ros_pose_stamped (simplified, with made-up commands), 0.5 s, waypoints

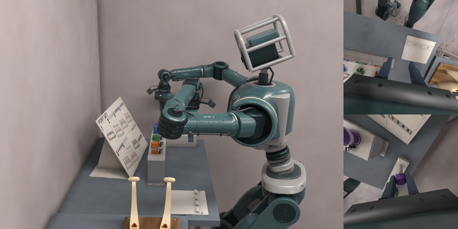R 537 -312 936, -1 0 -100, 82 -57 -1, 27. L 288 132 995, -1 0 -100, -27 96 0, 45. Base. Camera -24 1522 1525, 26 -92 -29, -96 -28 2
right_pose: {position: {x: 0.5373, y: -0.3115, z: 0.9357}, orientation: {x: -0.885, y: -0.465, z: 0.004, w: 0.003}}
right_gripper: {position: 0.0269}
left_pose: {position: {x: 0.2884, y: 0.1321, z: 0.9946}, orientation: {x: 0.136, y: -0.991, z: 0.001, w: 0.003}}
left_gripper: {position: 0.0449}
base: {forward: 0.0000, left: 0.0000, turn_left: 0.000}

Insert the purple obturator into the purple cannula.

right_pose: {position: {x: 0.5376, y: -0.3114, z: 0.9706}, orientation: {x: -0.885, y: -0.465, z: 0.004, w: 0.003}}
right_gripper: {position: 0.0166}
